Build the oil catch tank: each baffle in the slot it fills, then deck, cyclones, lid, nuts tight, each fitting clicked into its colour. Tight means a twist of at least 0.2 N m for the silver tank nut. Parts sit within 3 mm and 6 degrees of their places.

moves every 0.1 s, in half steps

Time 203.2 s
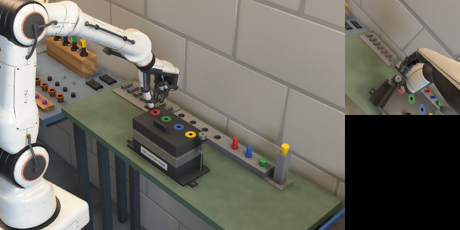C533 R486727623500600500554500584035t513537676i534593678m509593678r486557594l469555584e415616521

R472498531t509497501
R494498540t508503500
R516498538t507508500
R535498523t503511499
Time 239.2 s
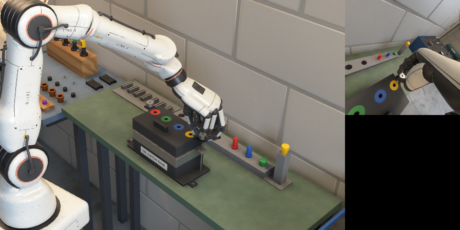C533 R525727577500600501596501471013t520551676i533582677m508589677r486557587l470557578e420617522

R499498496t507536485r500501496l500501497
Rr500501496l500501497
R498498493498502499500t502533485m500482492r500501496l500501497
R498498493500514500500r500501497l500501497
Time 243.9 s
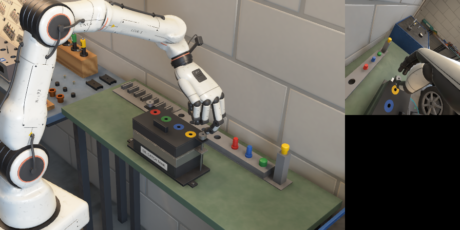C533 R527719578501600501571500430029t522542676i534592678m509592677r486557593l470556584e428620531

R522506517501464498500t499500500i500501500m499500500r499500500l501500500
R528518523501452496500t500508498i499496499m500495499r500500499l500500499
R534526527501444496500t499493502i501502501m501502502r500500502l500500501
R537526530502438494500t500503500i500498500m500499500r500500499l500500499
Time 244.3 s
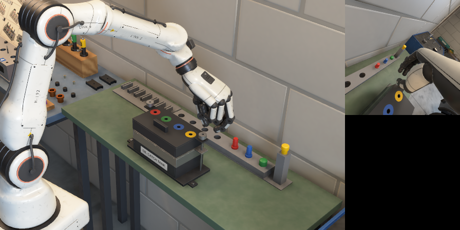C533 R532722582501600500590499456020t522548675i533589677m509588677r486557593l470556584e428620529

R537528530502436494500t501513497i499494499m500494498r500501496l501501497
R537528530502436492500t500497501i500501500m500502500r500500501l500500501
R537528530504436493500i501503501
R535526529504438495500m500505502
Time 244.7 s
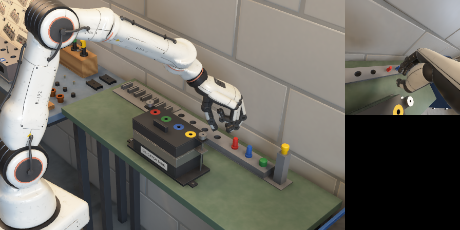C533 R542730590504600501599496509025t521544676i534590678m509591677r486557593l469556584e431620528

R529520521504452495500
R523512515504466495500
R519508512504472495500t500499500
R517510512503474497500
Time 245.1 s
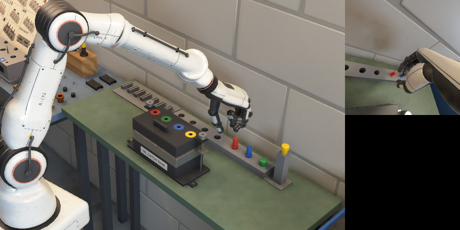C533 R547733594505600503593494536028t521542676i534591678m509591678r486557594l469556585e436622528

R516512509503474497500
R516510509503474497500
R516510509503476497500
R514510510502476499500
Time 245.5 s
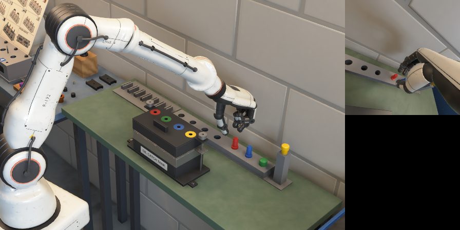C533 R551736597506600504584492553028t521542676i534591678m509591678r486557594l469556585e441624529

R514512508501476498500
R514518510502478499500
R512524510502480499500
R509524505502488499500
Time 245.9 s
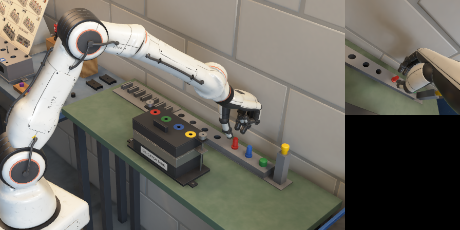C533 R554740599507600505574492566028t521542676i534591678m509591678r486557594l469556585e447628530

R501522502502496499500
R498514501
hold
R498498499
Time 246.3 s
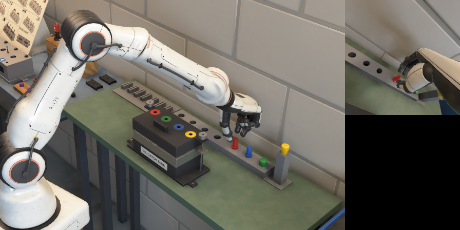C533 R554743600507600506574491567028t521542676i534591678m509591678r486557594l469556585e449629531

hold
hold
hold
R498506499
R499516498
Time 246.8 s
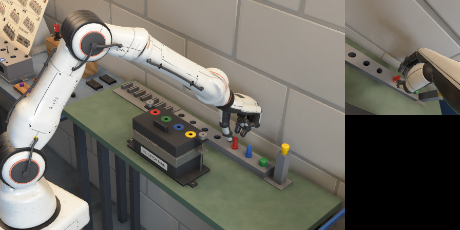C533 R554743600507600506574491567028t521542676i534591678m509591678r486557594l469556585e449629531

R499526498500498500500
R498528499
R498526499
R499520498500500500500
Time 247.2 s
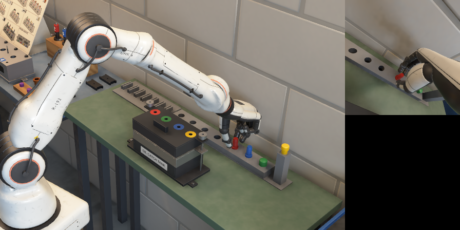C533 R554750600507600506573491567028t521542676i534591678m509591678r486557594l469556585e452631532

R499510498
hold
hold
Rt500502500i500497500m500497500
Rt500504500i500495500m500495500
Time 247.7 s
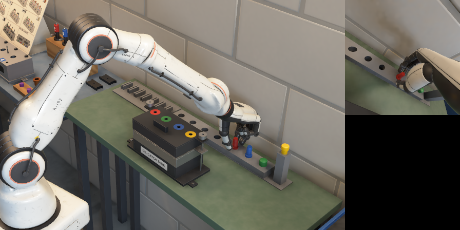C533 R554751600507600506573491567028t521542676i534591678m509591678r486557594l469556585e453632532

Rt500504500i500495500m500495500
Rt500504500i500495500m500495500
Rt500503500i500495500m500495500
Rt500503500i500495500m500495500
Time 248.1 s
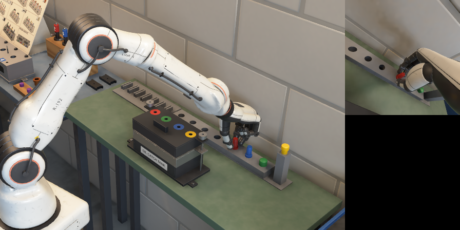C533 R554751600507600506573491567016t522547676i534584678m509584678r486557594l469556585e453632532

Rt500504500i500494500m500495500
Rt500504500i500494500m500495500
Rt499500500i499499500m500499500
Rt501513496i498493497m499494497r500500498l501500498
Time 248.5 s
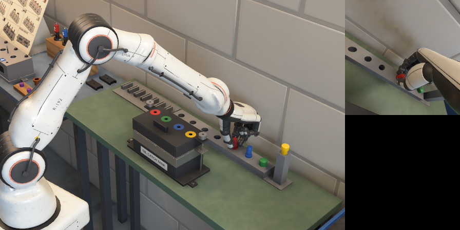C533 R554751600507600506573491567009t522549677i535579679m509580679r486557594l469556585e453632532

R498500499t503528489i497487494m499487493r500500496l501501496
Rt505538484i496482492m499482490r500500496
Rt504535484i496482492r500500496l501501496
Rt504535485i495481492m499482491r500500496l501501497
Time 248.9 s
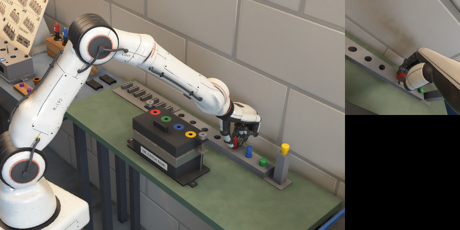C533 R554752600506600506573491567005t522553675i534579678m509579677r486557590l470556581e453632532

Rr500500496l501501497
Rr500501496l500501497
hold
Rr499501496l500501497
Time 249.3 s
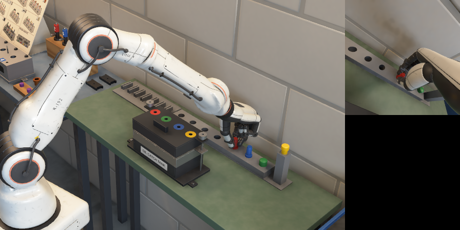C533 R554751600507600506573491567005t522553675i533579678m509579678r486558584l470558576e453632532

hold
Rr499501497l500501497
R498488499
R498476499r500502498
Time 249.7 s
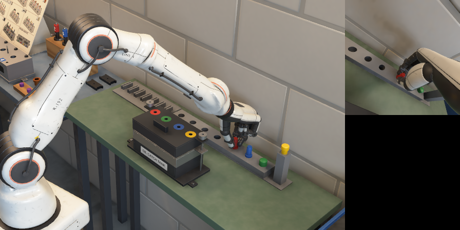C533 R554751600506600506573491567005t522553675i533579678m509579678r486559581l469559573e453632532

R491460502
R481452509
R463454520
R445464529
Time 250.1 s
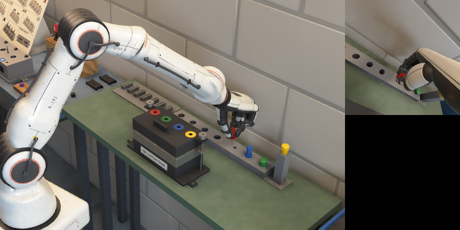C533 R550742602507600507573491567005t522553675i533579678m509579678r486560580l469559573e447628531

R430464539
R419460546
R411456544
R410458535
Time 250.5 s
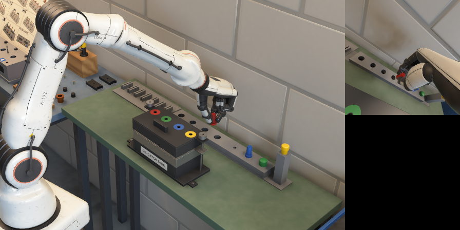C533 R533734611507600506574490567005t522553675i533579678m509579678r486560580l469559573e434622530

R406456526
R405456517
R402456506
R401458495
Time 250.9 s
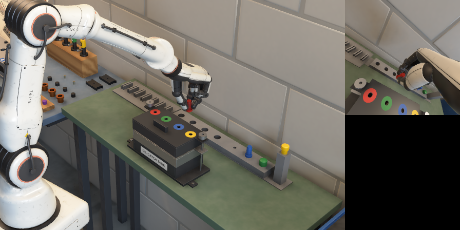C533 R513725615508599506574490567005t522553675i533579678m509579678r486560580l469559573e419617523

R401460489
R408462487
R421470486
R439480488
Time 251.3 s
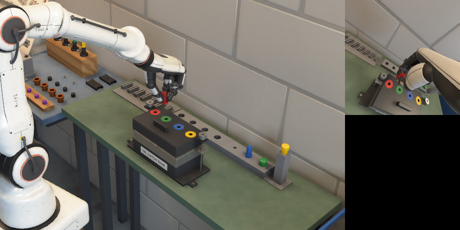C533 R495717613508599507574489567005t522553675i533579678m509579678r486560580l469559573e406615510

R459500492
R478516496t503534485m498481490r500502499
R490526499
R496524499
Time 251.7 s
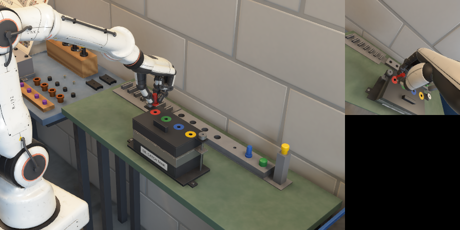C533 R487719612507600506574491567005t522553675i533579678m509579678r486561579l469559572e404615508

R499516498
R501506498
hold
hold
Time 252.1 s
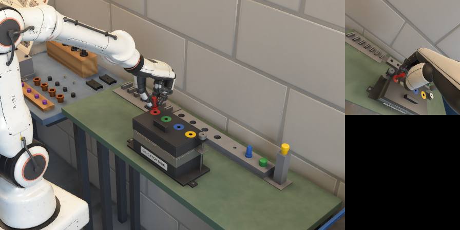C533 R487721611507600506574491567005t522553675i533579678m509579678r486561579l469559572e404615509

hold
hold
hold
R502498501
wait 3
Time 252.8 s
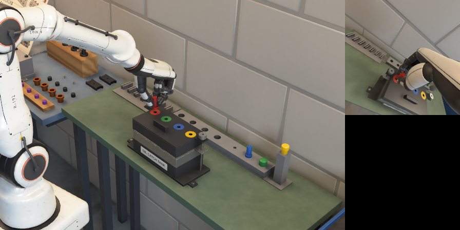C533 R487721612507600506574491567005t522553675i533579678m509579678r486561579l469559572e405615509

R502504499498500501500
R502510501494500505500
R501514502494500505500
R502516501495500503500
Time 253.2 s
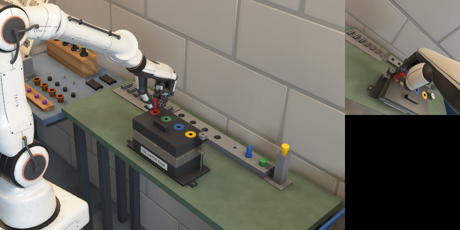C533 R488723612504600502574495567005t522553675i533579678m509579678r486561579l469559572e407615511

R502514499498500501500
R501512498
hold
hold
hold
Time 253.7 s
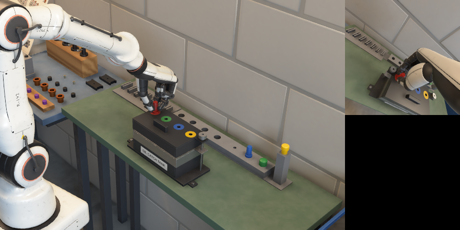C533 R488725612504600502574496567005t522553675i533579678m509578678r486561579l469559572e408615513

hold
R500508500
R498516499
R499522498
R499528498t502533486i497481492
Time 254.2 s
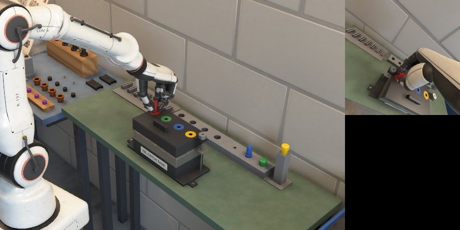C533 R488726612504600502574495567004t522553675i533579678m509578677r486561579l469559572e408615513

R499528498t504535485m498483491
hold
hold
hold
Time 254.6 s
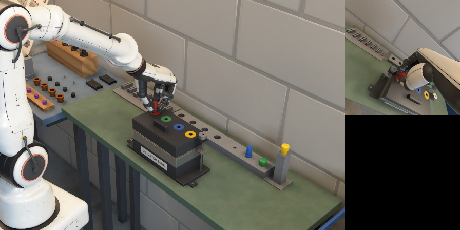C533 R488726612504600502574495567002t521554675i535575677m506578676r486561579l469559572e408615513

R503516497
R503508497
R502500499
R502494499
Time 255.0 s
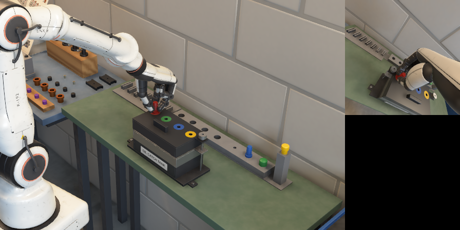C533 R487726612504600502574496567001t521554675i535575677m506578677r486561579l469559572e408615513

R502492499
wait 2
R504496499
R504500499t504531487i495484493r499500500
Rt503522492i496491496m501490495r499499502l501499502
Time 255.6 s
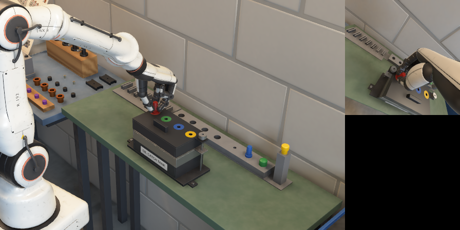C533 R487726612503600501574496567001t521555675i535576677m506577677r486561579l469559572e408615513

Rt501503498i499503499m502502499r500498506l501499505
Rt500490502i499513501m502511501r501495510l502496508
Rt500487502i499513501m502512501r500497511l501497509
Rt499487502i499511501m502512502r500499507
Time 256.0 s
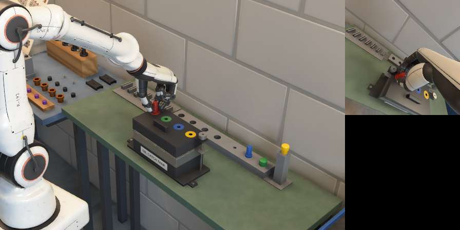C533 R488726612504600502574496567019t522547676i534588678m508587677r486557590l470555581e408615513

Rt500495500i499503500m501504500r500500503
Rr500500502l500500501
Rt500501500m500498500l500500501
Rt500501500i500499500
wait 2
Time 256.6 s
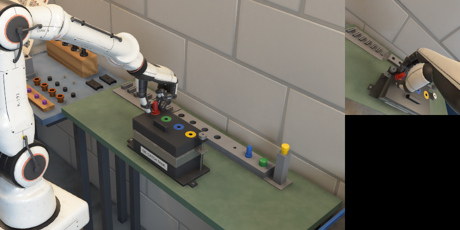C533 R488726612504600502574496567027t521542676i533590678m509590678r486557594l470555585e408615513

R498488499
R498474499
R501454498
R503444497t500499500i500501500m500501500
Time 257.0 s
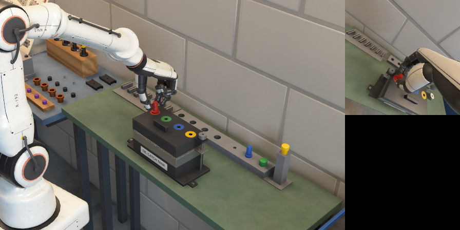C533 R488721612504600502574496567027t521542676i533590678m509590678r486557594l470555585e406615511

R512452495
R523472492
R540496487
R558512480
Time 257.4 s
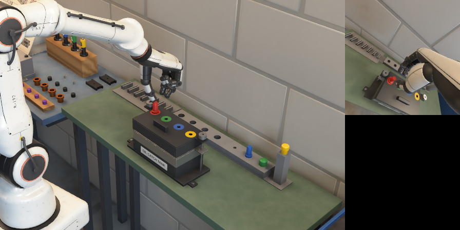C533 R491714611504600502574496567028t521542676i533591678m509591678r486557594l470555585e406615511

R577524473502500499500
R591530469
R596532466
R598532467503500497500
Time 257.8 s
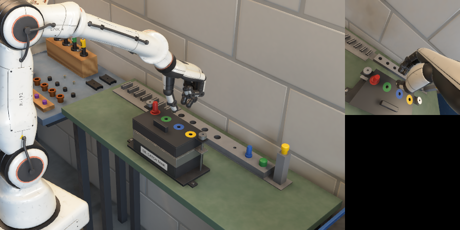C533 R511720605503600503573496568028t521542676i533591678m509591678r486557594l470555585e415616518

R598532465
R598532465503502497500
R596532466
R594532466501502496500
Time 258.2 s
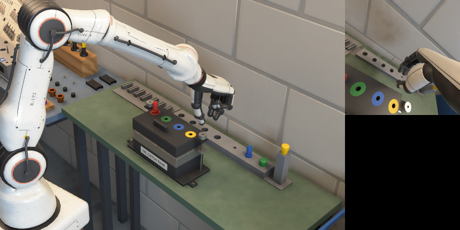C533 R533728598503600504573495568028t521542676i533591678m509591678r486557594l470555585e430619523

R595532468502502494500
R595532468504500495500
R589530468
R582526471
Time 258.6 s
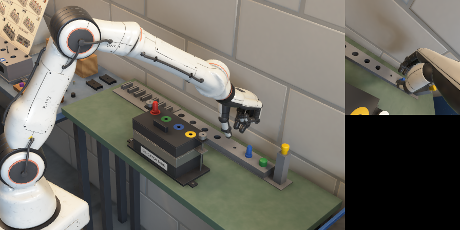C533 R554735592504600506573493568029t521542676i533591678m509591678r486557594l470555585e446626526

R563526479501502496500
R541526487
R519526493
R505522497
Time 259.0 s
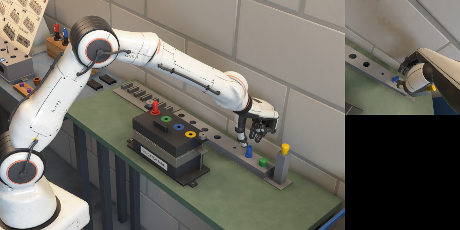C533 R565741588505600506573492567029t521542676i533591678m509591678r486557594l470555585e455632527

R498514499
hold
hold
hold
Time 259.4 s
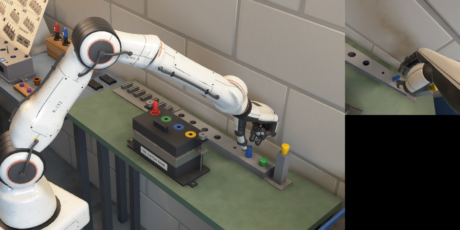C533 R565743588506600506574491567029t521542676i533591678m509591678r486557594l470555585e455632527

hold
hold
R496498501
hold
R496496499
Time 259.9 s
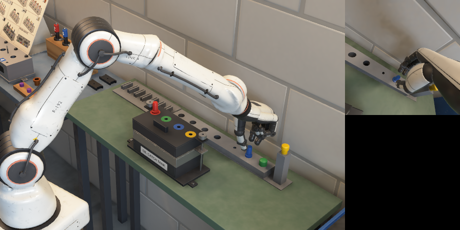C533 R565743589506600506574491567029t521542676i533591678m509591678r486557594l470555585e455632527

hold
hold
R498508499
R498518499
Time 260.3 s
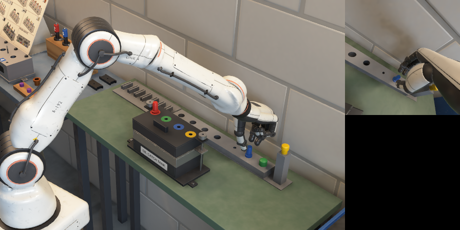C533 R565744589506600506574491567029t521542676i533591678m509591678r486557594l470555585e455632527

R496526499
R496528499502500499500
R498526499
R498522499
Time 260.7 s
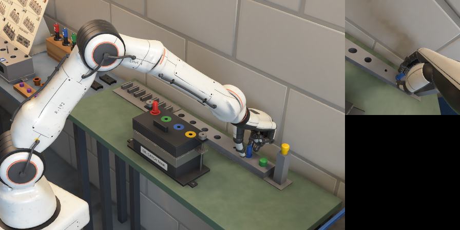C533 R564751589506600507573491567029t521542676i533591678m509591678r486557594l470555585e458634528

R498510499
hold
hold
Rt500502500i500497500m500497500
Rt500504500i500495500m500495500
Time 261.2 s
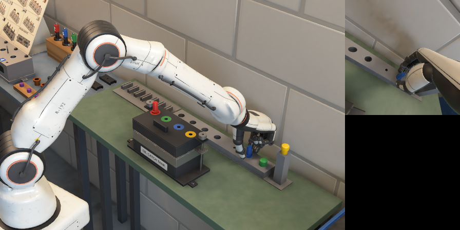C533 R564752589506600507574490567028t521542676i533591678m509590678r486557594l470555585e458634528

Rt500504500i500495500m500495500
Rt500504500i500495500m500495500
Rt500504500i500495500m500495500
Rt500504500i500495500m500494500
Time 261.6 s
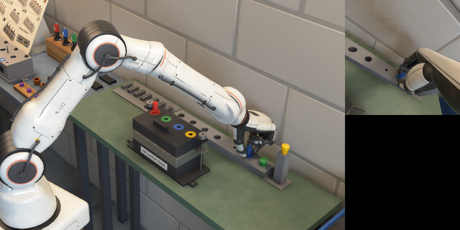C533 R564752589506600507574490567015t522547676i533584678m509584678r486557594l470555585e458634528

Rt500504500i500494500m500494500
Rt500504500i500494500m500499500
Rt499500500i500499499m500498499
Rt501514496i498493497m499492496r500501498l500501498
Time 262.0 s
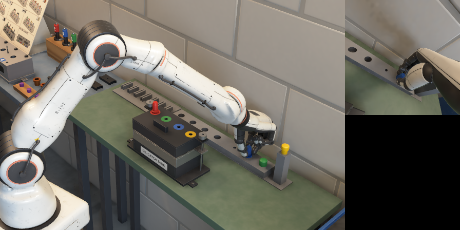C533 R565751589506600507573490567010t521550677i534580679m509581679r486557594l470555585e458634528

Rt503528489i497487494m498485492r500500496l501500496
Rt505537483i496482492m498481490r500500496l501501496
Rt504535484i496482492r500500496l501501496
Ri496481492m500481491r500500496l501501496
